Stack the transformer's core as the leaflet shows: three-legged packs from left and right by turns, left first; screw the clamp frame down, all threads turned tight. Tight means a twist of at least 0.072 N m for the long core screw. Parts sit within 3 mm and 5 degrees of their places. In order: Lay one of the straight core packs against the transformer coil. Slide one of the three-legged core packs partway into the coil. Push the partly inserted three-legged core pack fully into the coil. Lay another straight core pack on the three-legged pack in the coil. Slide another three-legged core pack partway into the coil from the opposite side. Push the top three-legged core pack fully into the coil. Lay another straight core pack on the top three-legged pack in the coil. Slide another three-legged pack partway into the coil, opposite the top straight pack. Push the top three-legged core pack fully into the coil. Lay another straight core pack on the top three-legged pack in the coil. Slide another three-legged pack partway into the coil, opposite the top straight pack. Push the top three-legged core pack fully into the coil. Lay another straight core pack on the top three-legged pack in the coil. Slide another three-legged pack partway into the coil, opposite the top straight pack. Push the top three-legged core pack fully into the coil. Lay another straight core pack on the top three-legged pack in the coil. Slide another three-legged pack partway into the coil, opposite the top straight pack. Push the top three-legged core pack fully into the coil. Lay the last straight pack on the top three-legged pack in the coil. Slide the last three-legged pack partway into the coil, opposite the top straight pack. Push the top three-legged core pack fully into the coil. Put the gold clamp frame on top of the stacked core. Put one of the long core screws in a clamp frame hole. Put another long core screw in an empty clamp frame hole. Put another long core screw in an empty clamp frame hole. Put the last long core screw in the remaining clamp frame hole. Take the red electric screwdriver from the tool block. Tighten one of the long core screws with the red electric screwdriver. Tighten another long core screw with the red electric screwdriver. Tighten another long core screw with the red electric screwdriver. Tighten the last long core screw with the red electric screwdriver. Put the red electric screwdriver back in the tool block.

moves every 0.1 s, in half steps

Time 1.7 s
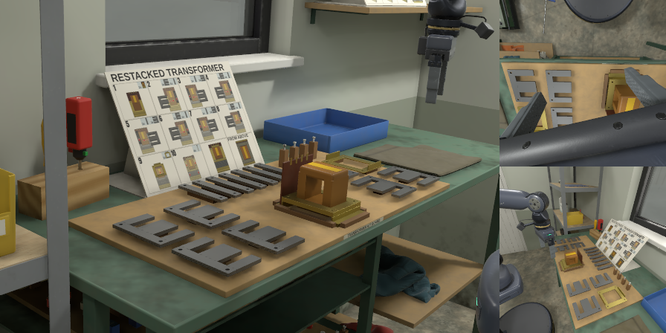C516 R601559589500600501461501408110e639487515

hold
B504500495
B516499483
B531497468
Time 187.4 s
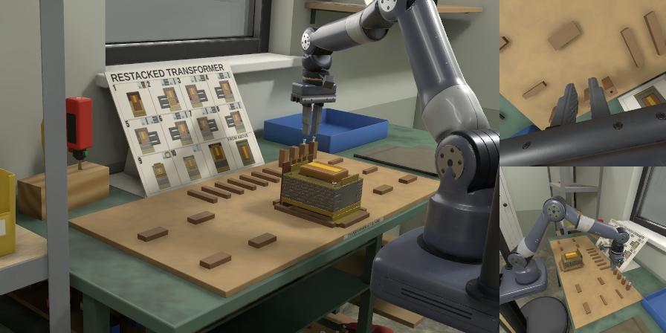C516 R547599667500600499419499442019e581512596

R492524599503462500500
R493524582503470500500
R496520561501478502500
R497510531500488500500
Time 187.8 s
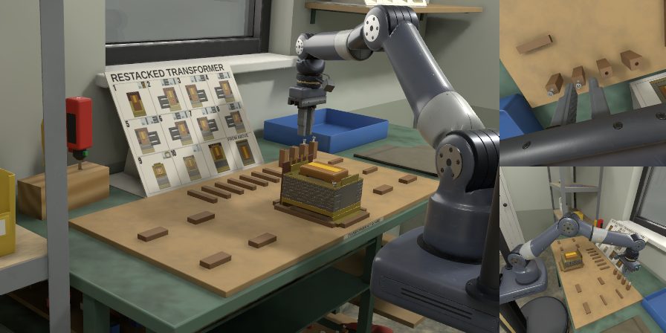C516 R545604685500600499434499425019e578528610

hold
hold
hold
hold
hold
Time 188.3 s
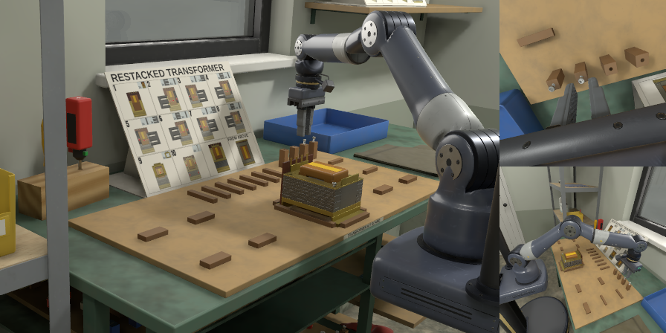C516 R545605687500600499435500424019e578529611

R500498497
R502498496
hold
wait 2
R505502496
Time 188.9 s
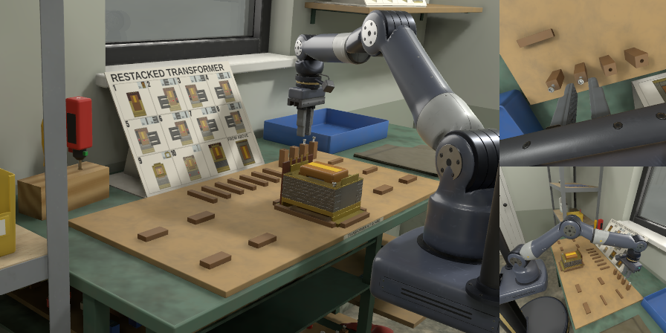C516 R545605686500600499435500424019e578529610

R509510495
R509514495
R505516496
R502512499
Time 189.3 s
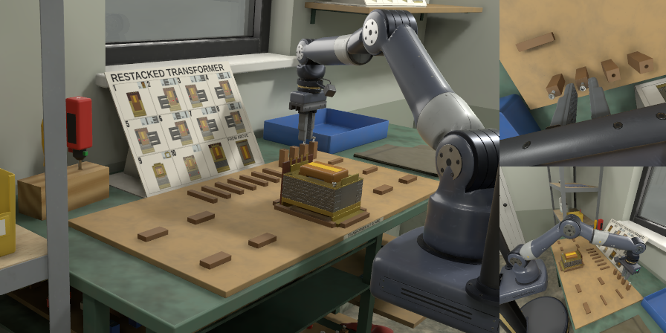C516 R546608686500600499435500424019e578529610

R502506499
hold
hold
R502498499501500502489
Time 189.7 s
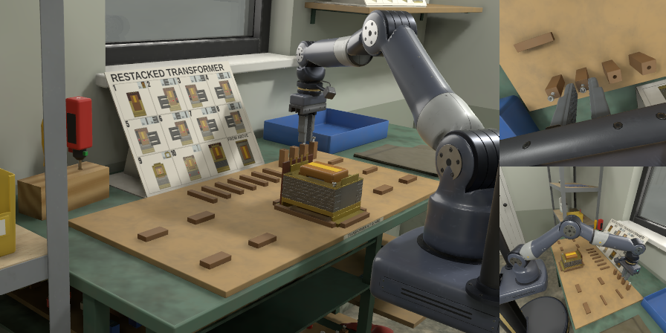C516 R546609686500600500435500424019e578529610

hold
hold
hold
R500494497
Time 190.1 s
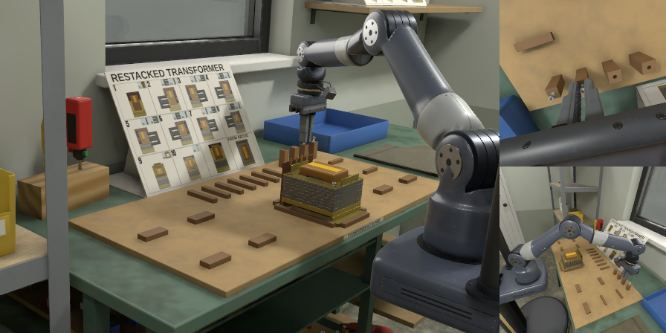C516 R546609686500600500435500424008e578529610

R500480497
R502462499
R502450499
R502446499
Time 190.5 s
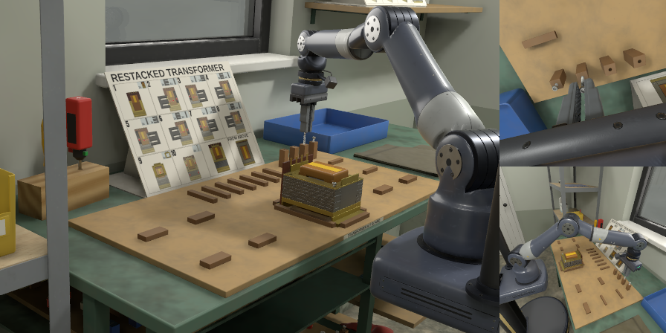C516 R546600686499600500435500424008e579527609

R502454499
R502464499
R502480499
hold
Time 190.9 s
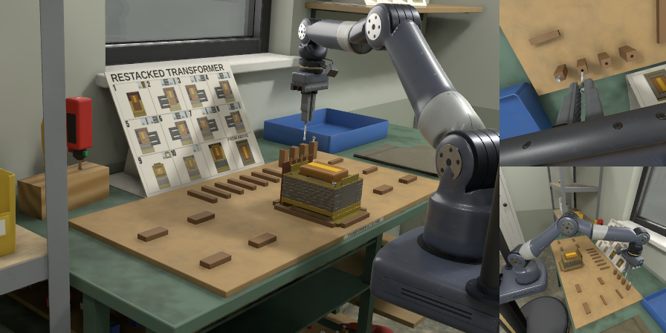C516 R546594686499600500435500424008e579525608

hold
hold
R497488469
R492478438
R487470417
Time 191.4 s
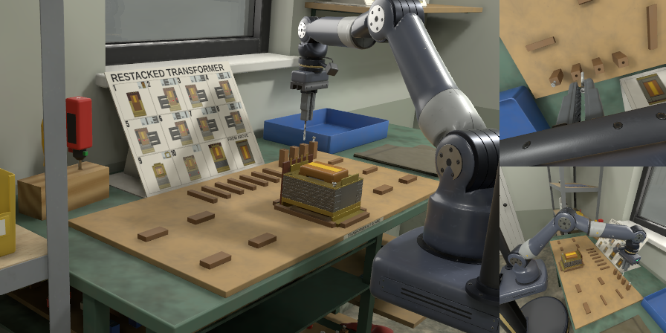C516 R545592679499600500435500424008e580519603

R485474405
R486474399
R487476398
R487476398
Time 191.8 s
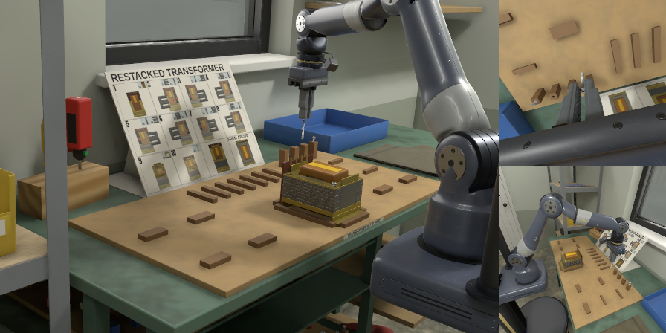C516 R542587658499600501435500424008e582505587

R486478399
R486476399497500500500
R489476400
R489478400
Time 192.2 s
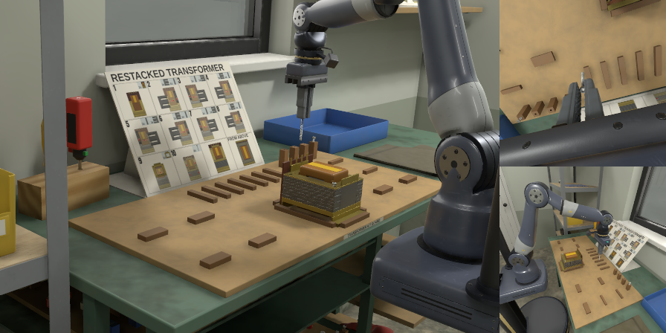C516 R538582636499600500435500424008e586496571

R487478398
R486480399
R487482398
R490486398
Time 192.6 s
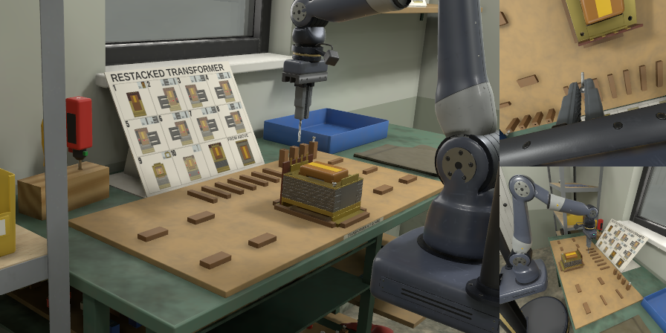C516 R535578613499600500435500424008e591491557

R493492399
R489504400
R484514406
R480524436
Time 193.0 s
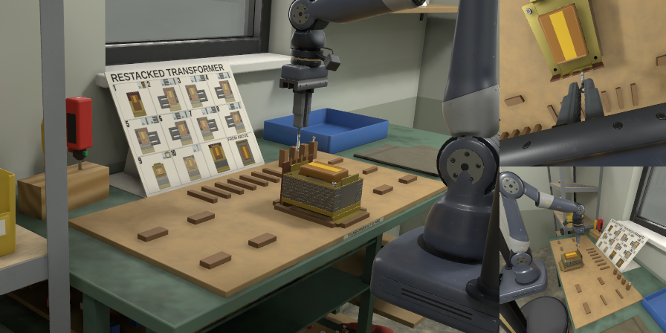C516 R532579592499600500435500424008e597488548

R476528463
R484518484
hold
hold
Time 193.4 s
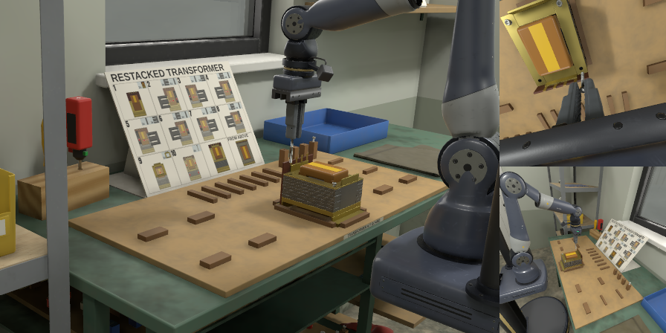C516 R529583587499600500435499424008e595489548

hold
hold
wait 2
R503500503
hold
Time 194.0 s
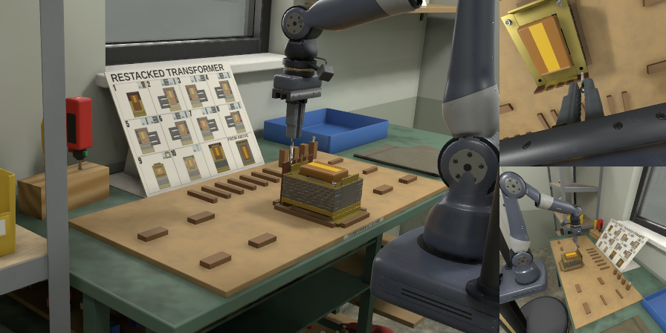C516 R529583587499600499435499424008e595489548

R501500502
hold
hold
R503518500
R503534500
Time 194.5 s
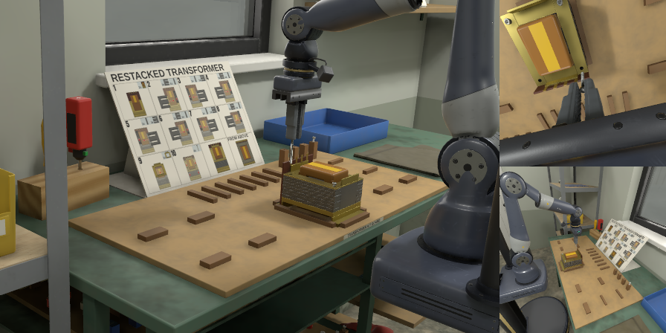C516 R529584587499600499435499424008e595489548

R503528500
R503518500
R503516500
R501518502
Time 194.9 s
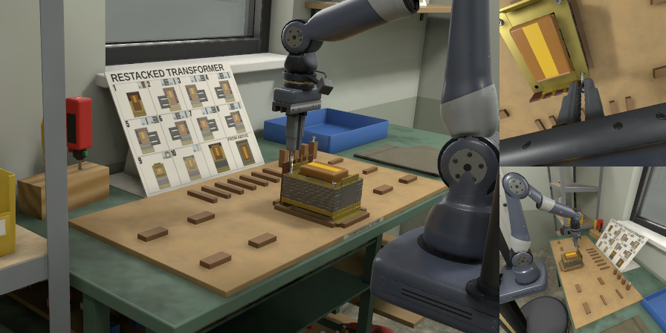C516 R529590587499600499436499424008e593489550

R501512502
hold
hold
hold
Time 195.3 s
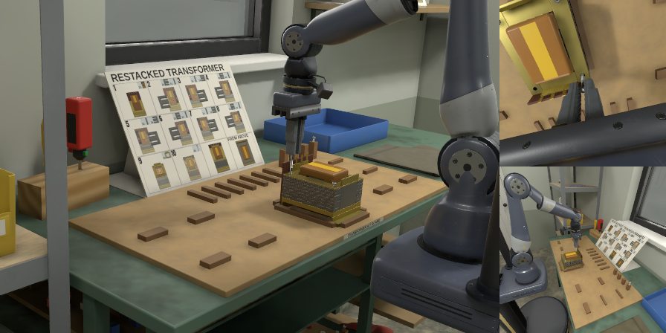C516 R529592587499600499436499424008e592489550

R500522500
R500542500
R503536500
R503518500
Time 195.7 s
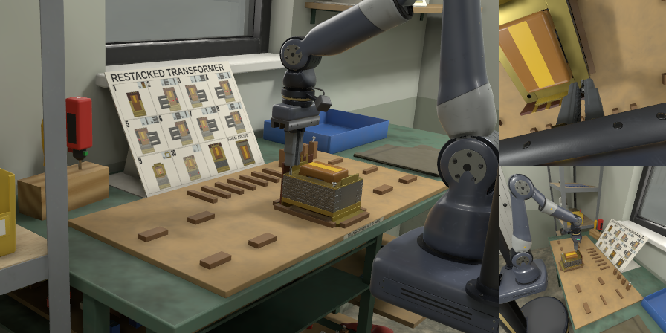C516 R529598587499600499436499424008e589490552

hold
hold
hold
R501500502500500500507
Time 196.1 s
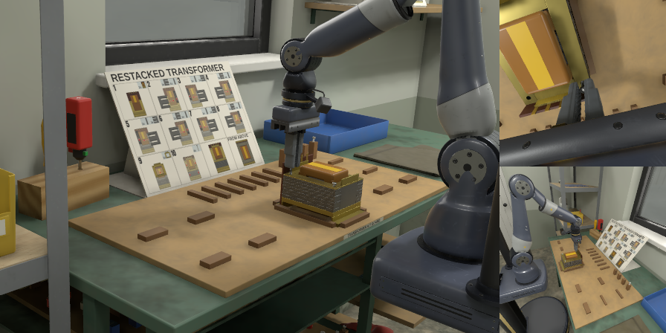C516 R529599587499600499436499424009e588490552

hold
hold
R502498499
R500486503
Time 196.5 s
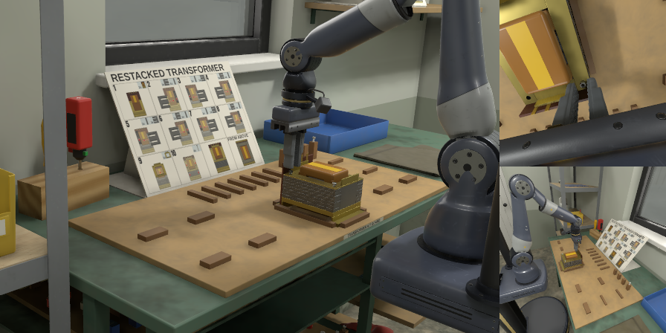C516 R529599587499600499436499424015e588490552

R495464510
R494460534
R498474569
R506494594500498500503
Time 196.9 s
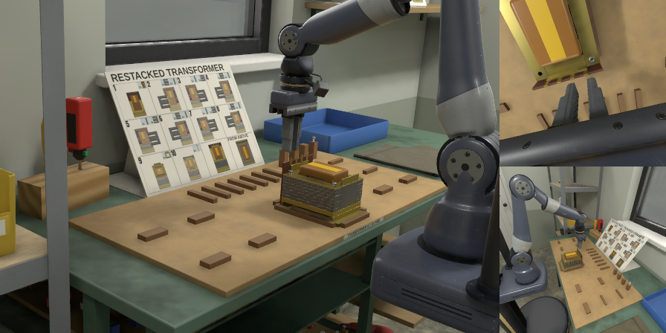C516 R528592598499600499436499423015e588491554

R514506601
R521510603
R524510603
R525508604
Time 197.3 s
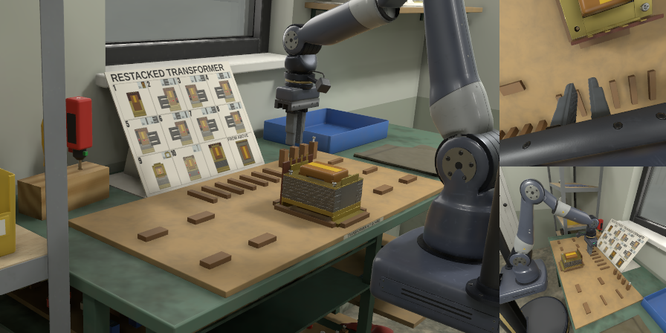C516 R533594620499600499436499423018e584494565

R527506603
R527506600
R527506600
R527508600
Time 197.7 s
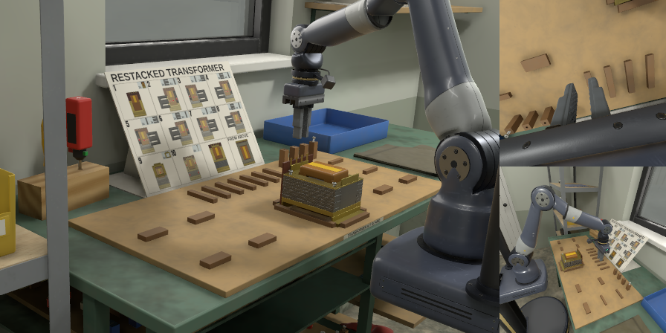C516 R539595643499600499436499423018e582500578

R527510603
R526510601
R527510600
R527510600
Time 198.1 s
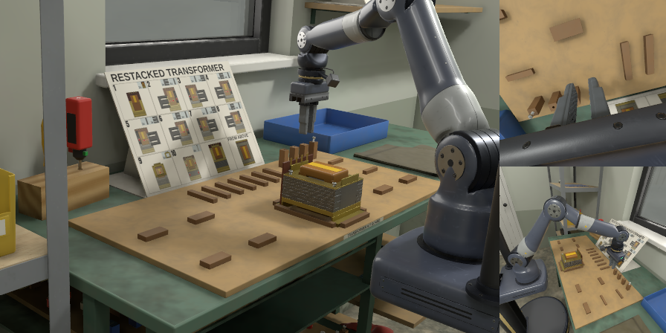C516 R545598666500600499436499423018e581510593

R527510600503502500500
R526514599
R526520596
R523522583
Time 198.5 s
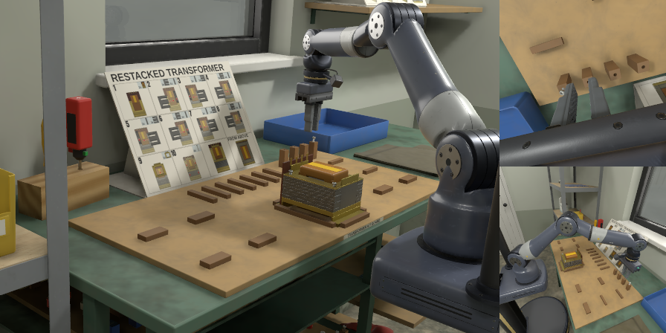C516 R551602687500600499435499424018e581525608

R519522565
R511514541
R506506516
R501498502
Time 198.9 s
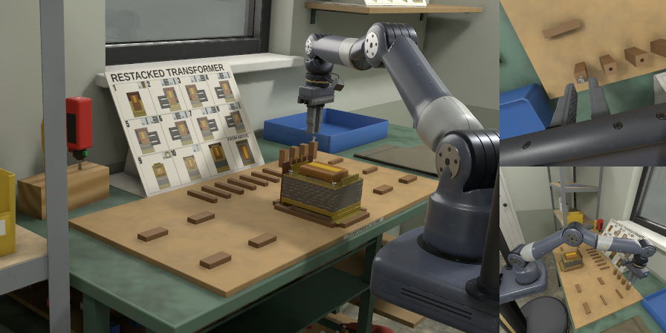C516 R553605695500600500435499424018e581536616

hold
hold
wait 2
R500496494
hold
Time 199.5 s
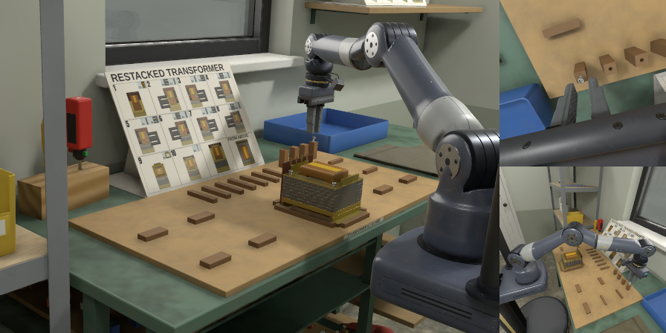C516 R553604695500600500435500424018e581535616

hold
hold
R506506495
R510512494
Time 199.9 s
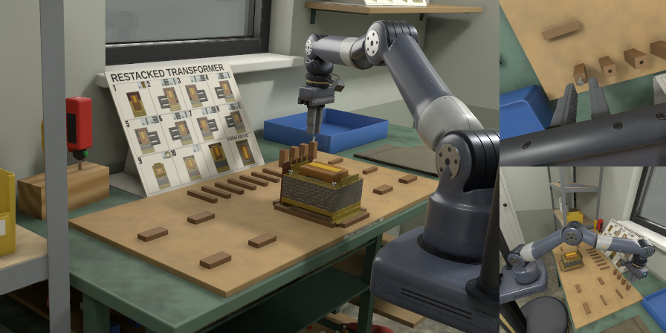C516 R553605694500600500435500424018e581534615

R507514496
R504516499
R502514499
R502506499
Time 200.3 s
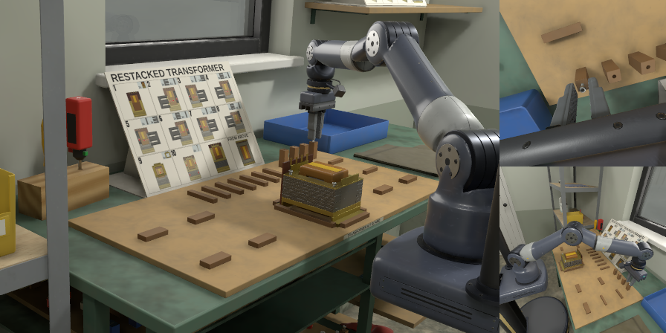C516 R554609694500600500435500424018e581535615

hold
R500498497500500500489
hold
R502498499
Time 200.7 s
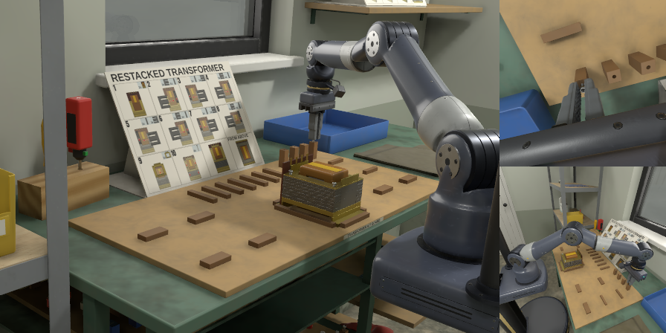C516 R554609694500600500435500424009e581535616

hold
R502496499
R502480499
R502460499
R500448497
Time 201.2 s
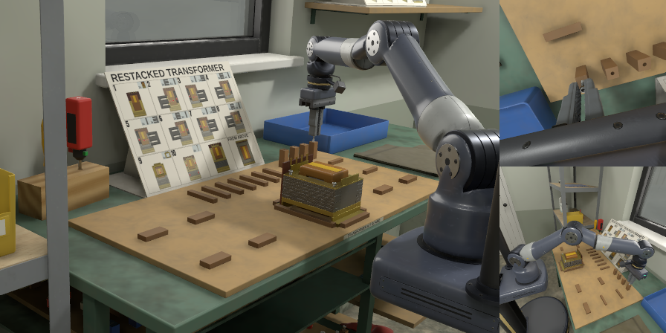C516 R554605694500600500435500424008e582534615

R500448497
R502454499
R502464499
R502478499
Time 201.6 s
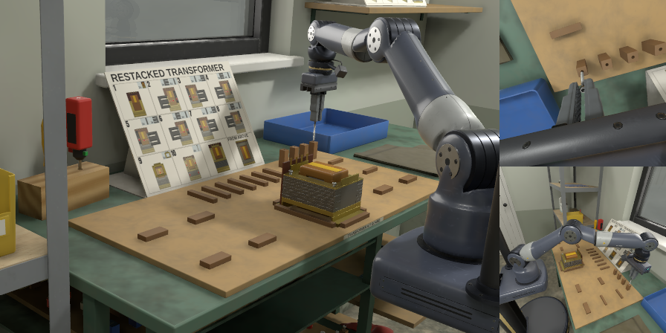C516 R554595694500600500435500424008e582533614

hold
hold
hold
R500488469
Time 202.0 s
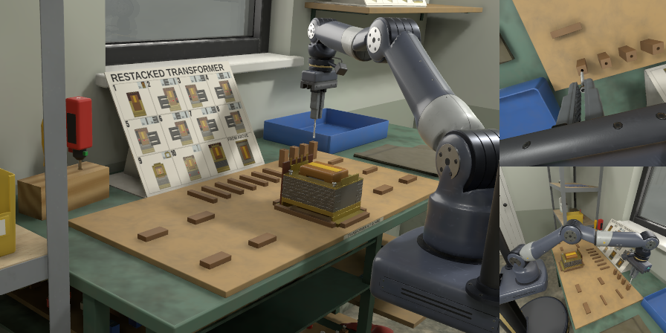C516 R554594694500600500435500424008e582533614

R501478436
R502472412
R500478401
R499482396
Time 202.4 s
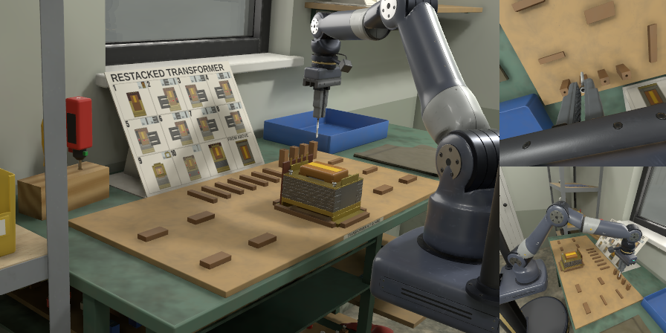C516 R553589674500600500435500424008e584514600

R500484395
R502486394
R502486391497500500500
R502486394
